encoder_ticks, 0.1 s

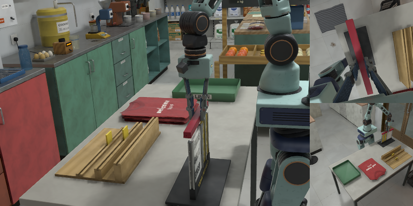R joints -2 9 45 130 -9 44 145, 274 239 1067, 0 0 -100, 100 -3 0, 21. Torso joints 447. Base. Camera 51 1332 1498, 30 -90 -33, -95 -29 -7
2023,2147,2557,3525,1948,2548,3695,21,447,0,0,2048

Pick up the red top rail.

2018,2147,2558,3526,1950,2553,3702,0,447,0,0,2048
